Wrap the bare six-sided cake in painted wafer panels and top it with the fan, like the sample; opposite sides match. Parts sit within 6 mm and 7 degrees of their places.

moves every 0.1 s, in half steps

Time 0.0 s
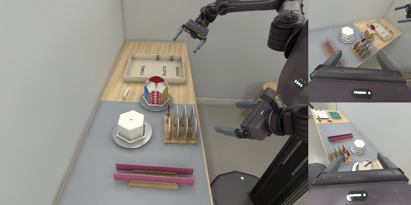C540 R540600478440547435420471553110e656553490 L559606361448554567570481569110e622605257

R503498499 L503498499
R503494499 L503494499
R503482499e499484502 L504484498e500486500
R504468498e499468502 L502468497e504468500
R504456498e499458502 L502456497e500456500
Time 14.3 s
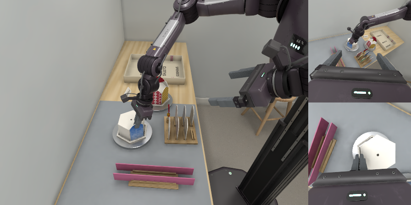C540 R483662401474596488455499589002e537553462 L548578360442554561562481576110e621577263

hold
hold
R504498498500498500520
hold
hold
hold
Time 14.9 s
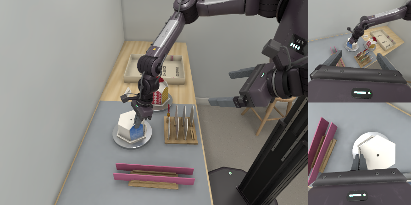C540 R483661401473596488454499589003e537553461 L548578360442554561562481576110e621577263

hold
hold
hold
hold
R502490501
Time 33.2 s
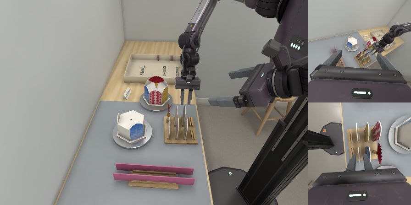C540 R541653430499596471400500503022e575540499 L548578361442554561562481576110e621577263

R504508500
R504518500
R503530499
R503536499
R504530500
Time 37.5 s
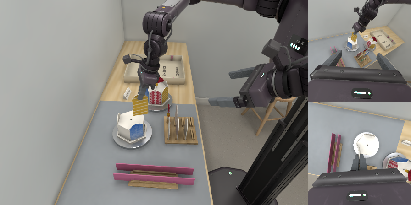C540 R486624404471596495482500598002e540539471 L548578360442554561562481576110e621577263

R432506466502536501500
R432510469501536503500
R441524474499536502500
R448540481499536502500
R463554492499536502500
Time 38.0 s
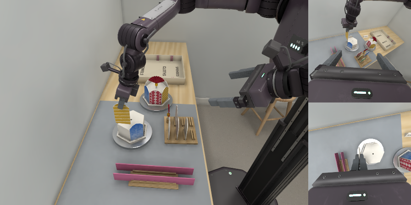C540 R468630396471596505518500598002e530542450 L548578360442554561562481576110e621577263

R477566503500536500500
R493572512502536501500
R504572516501536503500
R512568519499530502500
R513560517500522500500
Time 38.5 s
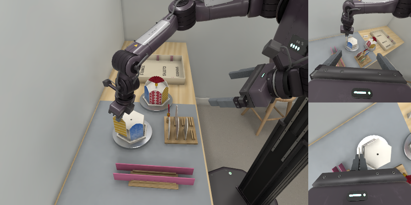C540 R465648398474595514548500588002e530553439 L548578360442554561562481576110e621577263

R511540513500512500500
R508522507500504500500
R505508503500502500500
hold
hold
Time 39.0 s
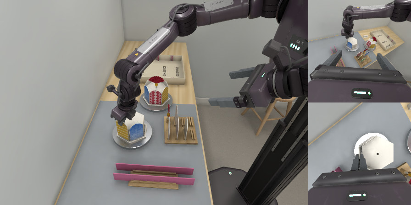C540 R467656401475596516555500584002e531557437 L548578360442554561562481576110e621577263

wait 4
R503496502
hold
R503498502
hold
hold
R504500505
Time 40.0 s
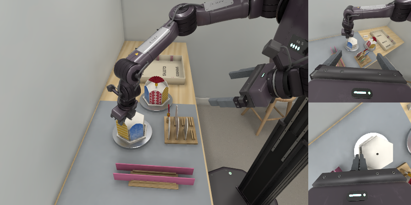C540 R467656401475596516555500584002e531556438 L548578360442554561562481576110e621577263

R507504509501500498500
R507504509
R507504504
R505508503
R503512502
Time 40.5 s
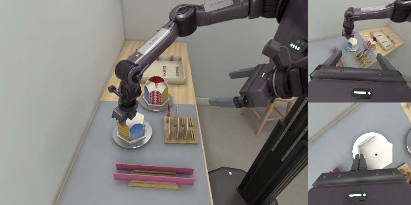C540 R468658402476596517555499584002e531557438 L548578360442554561562481576110e621577263

R502514501
R503516499
R504512500
R503508502499500502500
R502502501
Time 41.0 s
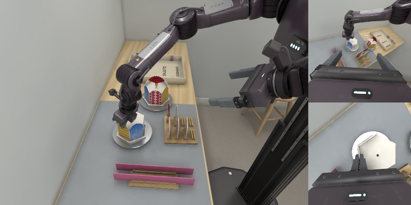C540 R468662402476596516555500584002e531559437 L548578360442554561562481576110e621577263

hold
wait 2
R502498501500500500520
hold
hold
R504498500
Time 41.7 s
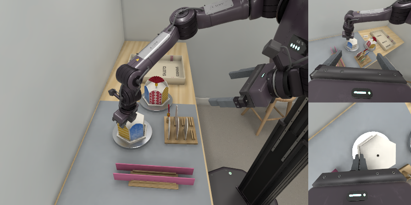C540 R468662402476596516555500584004e531560437 L548578360442554561562481576110e621577263

hold
hold
hold
hold
R502490501
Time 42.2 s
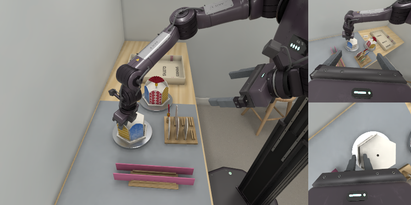C540 R468662402476596516555500584022e531560437 L548578360442554561562481576110e621577263

R502478501
R509462501500504500500
R521450503500510500500
R538452506500518500500e497476524
R559466510500528500500
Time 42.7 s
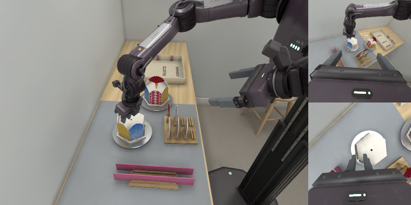C540 R474652403477596519564500577022e531554443 L548578360442554561562481576110e621577263

R573480511500534500500
R578490509500536500500
R580494510501538498500e501492510
R583496510501538498500e496482502
R582496511500538500500e496480502
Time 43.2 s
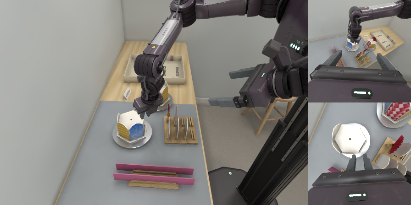C540 R495649406485596525586500551022e532552449 L548578360442554561562481576110e621577263

R582500511500538500500e496478500
R581500509500538500500e495478497
R583500510501538498500e496484495
R581502509501538498500e496482495
R581504509500538500500e496480495
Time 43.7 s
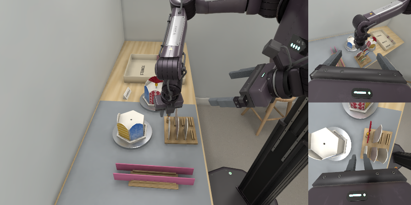C540 R518650408495596529599500516022e531547450 L548578360442554561562481576110e621577263

R577508508500534500500e495480492
R569512509501528498500e494482490
R553514506500520500500e495488488
R533512503500510500500
R515506502
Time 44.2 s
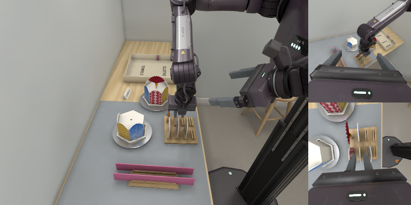C540 R532653410501595530600500497022e530543448 L548578360442554561562481576110e621577263

R508502502
hold
hold
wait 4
R500500500
hold
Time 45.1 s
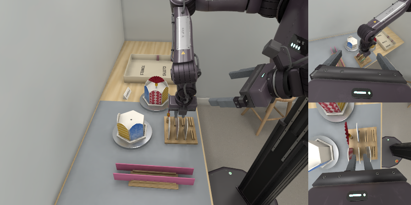C540 R532653410501595530600500497022e530544448 L548578360442554561562481576110e621577263

hold
hold
R501508498
R501520498
R500530500
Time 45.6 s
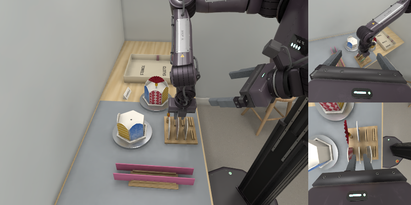C540 R531656409501595530600500497022e530545447 L548578360442554561562481576110e621577263

R500536500
R500532500
R502522501
R502510501
hold
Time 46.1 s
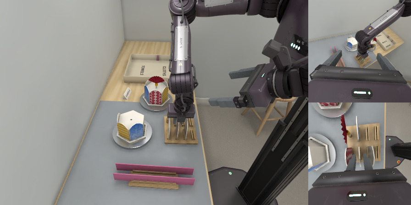C540 R531663409501595530600500498022e530549445 L548578360442554561562481576110e621577263

hold
R501498498498500499478
hold
hold
hold
hold
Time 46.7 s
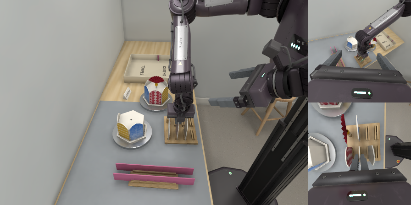C540 R531663409501596529600499497003e530549445 L548578360442554561562481576110e621577263

hold
hold
hold
R502490501
R502478501
R502458501500496500500
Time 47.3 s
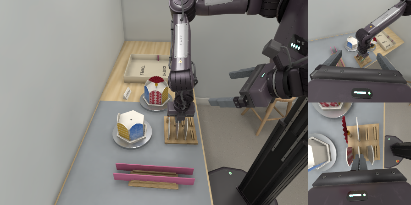C540 R531660409501596529600499498002e530548446 L548578360442554561562481576110e621577263

R502440501502492501500
R502420501500482500500e499454513
R502408501500472500500e498432511
R494406506500466500500e503420514
R481412512500464500500e510418515
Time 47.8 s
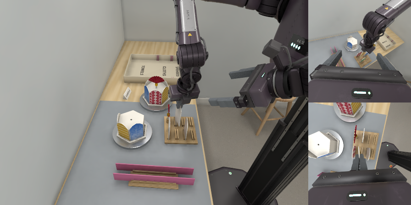C540 R530637410494596528598500522002e531532451 L548578360442554561562481576110e621577263

R458434524500464500500e516430524
R436456534500464500500
R423478540500466500500
R415494545500464500500e518504543
R412506546502464501500
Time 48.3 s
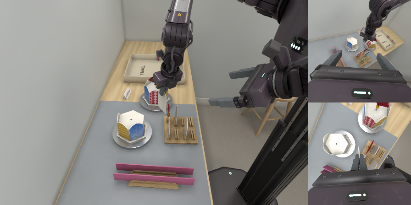C540 R509629420485596524584499554002e536522462 L548578360442554561562481576110e621577263

R413512544501464503500e513518533
R419526538499462502500e511536532
R428544532499462502500e509556528
R443564522499466502500e499566513
R458578512502470501500e491554492
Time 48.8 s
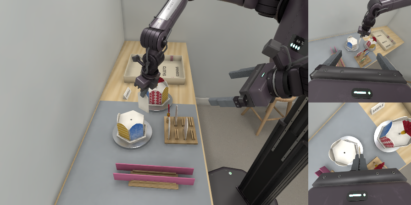C540 R489641429478596518562499578002e539533470 L548578361442554561562481576110e621577263

R474582501502478501500e485544477
R486574492499488502500e484532472
R496550491499494502500e488524477
R501526494e493518484
Re496510491
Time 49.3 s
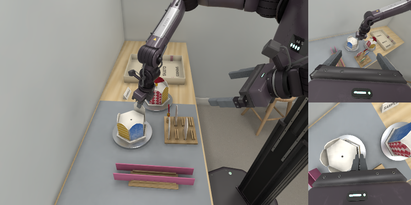C540 R486656429476596516555499584002e536541465 L548578360442554561562481576110e621577263

R505500499
hold
hold
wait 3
R504498498
hold
